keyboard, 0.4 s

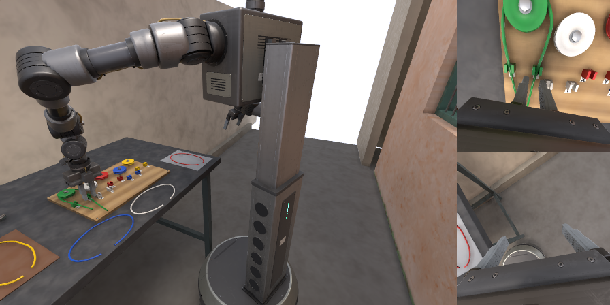R 26 415 1316, -30 91 30, 70 0 71, 110. L -543 513 701, -2 100 0, 55 1 84, 21. Base. Camera 1353, 1 42 91, 100 -1 0

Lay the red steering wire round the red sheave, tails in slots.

L> a17 r36 w49 q5 l1
